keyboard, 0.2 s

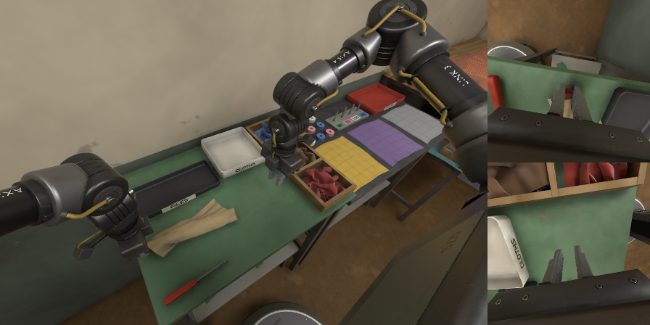R 123 529 422, 0 100 0, 63 0 -78, 22. L -236 583 220, 0 100 0, -50 0 87, 14. Base. Camera 615, 3 74 67, 100 -5 0

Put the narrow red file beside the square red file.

L> d14 s20 q3 x7
